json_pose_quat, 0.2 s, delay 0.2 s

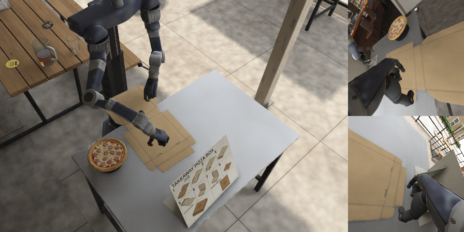R 607 -313 997, 4 -19 -98, 57 81 -13, 40, tips 15 9 116, 15 84 117, 6 43 75, -10 40 66, -22 39 60. L 338 -74 997, 10 16 -98, -25 96 13, 39, tips 15 -9 116, 15 -84 117, 6 -44 74, -10 -40 66, -21 -39 60. Base. Camera 1205 -977 2389, -37 49 -79, 77 64 4
{"right": {"position": [0.607, -0.313, 0.997], "rotation": [0.046, 0.295, 0.951, -0.085], "gripper": 0.040, "thumb": [0.015, 0.009, 0.116], "index": [0.015, 0.084, 0.117], "middle": [0.006, 0.043, 0.075], "ring": [-0.010, 0.040, 0.066], "little": [-0.022, 0.039, 0.060]}, "left": {"position": [0.338, -0.074, 0.997], "rotation": [0.058, -0.122, 0.988, 0.075], "gripper": 0.039, "thumb": [0.015, -0.009, 0.116], "index": [0.015, -0.084, 0.117], "middle": [0.006, -0.044, 0.074], "ring": [-0.010, -0.040, 0.066], "little": [-0.021, -0.039, 0.060]}, "base": [0.000, 0.000, 0.000]}

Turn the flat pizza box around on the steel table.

{"right": {"position": [0.611, -0.314, 0.908], "rotation": [0.045, 0.295, 0.951, -0.085], "thumb": [0.014, 0.010, 0.116], "index": [0.015, 0.085, 0.116], "ring": [-0.010, 0.040, 0.067]}, "left": {"position": [0.342, -0.076, 0.908], "gripper": 0.040, "little": [-0.022, -0.039, 0.060]}}
